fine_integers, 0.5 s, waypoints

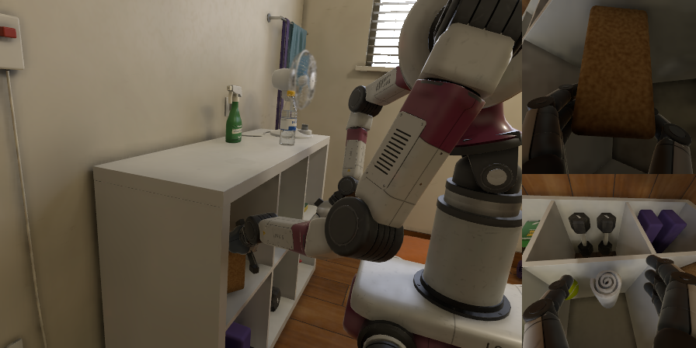R 476 -328 475, 55 15 -82, -13 99 9, 107, tips 0 -64 145, 23 62 147, 0 61 147, -23 61 147. L 636 -1 518, 63 -48 -61, 59 80 -1, 70, tips 0 48 145, 23 -40 146, 0 -40 147, -23 -40 147. Camera 209 826 997, 37 -90 -25, -92 -39 6
47577,-32844,47537,-1382,25397,1621,10745,0,-6370,14473,2303,6153,14688,0,6145,14690,-2303,6149,14658,63593,-81,51758,7001,21393,-3573,6969,0,4771,14469,2303,-3960,14626,0,-3968,14676,-2303,-3979,14720

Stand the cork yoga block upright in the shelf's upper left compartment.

47584,-32844,47583,-1383,25390,1618,10825,0,-6375,14476,2303,6152,14675,0,6183,14682,-2303,6245,14645,63671,-5,51659,7029,21341,-3488,7619,0,5182,14475,2303,-4370,14645,0,-4379,14702,-2303,-4391,14742
